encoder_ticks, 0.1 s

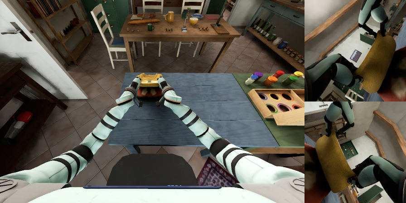R joints 29 15 -33 96 -19 -43 47, 592 -52 928, 75 -1 -66, 61 40 69, 2, tips 13 29 104, 19 43 106, 3 44 106. L joints 24 15 -27 99 -15 -38 40, 588 86 927, 75 -1 -66, -61 35 -71, 2, tips 13 -28 105, 18 -42 106, 3 -43 107. Torso joints 276. Base. Head 0 50. Camera 116 0 1393, 57 0 -82, 0 -100 0
2375,2220,1667,3142,1831,1557,2587,2,13,29,104,19,43,106,3,44,106,2318,2217,1742,3175,1872,1616,2503,2,13,-28,105,18,-42,106,3,-43,107,276,0,0,2048,2049,2616

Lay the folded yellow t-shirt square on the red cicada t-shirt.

2359,2215,1666,3139,1803,1571,2594,0,18,66,83,13,14,89,5,28,97,2305,2218,1736,3170,1841,1632,2521,0,18,-67,82,14,-15,90,5,-27,97,276,0,0,2048,2047,2617
